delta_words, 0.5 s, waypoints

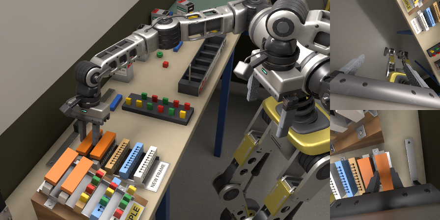R -227 799 827, -8 98 -20, -93 0 36, 30. L 206 514 608, 0 100 0, -32 0 95, 110. Base. Camera 1735, 0 64 77, 100 0 0

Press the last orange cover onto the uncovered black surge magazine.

R down 1 tipaway 0 open 12 L right 1 B500500500
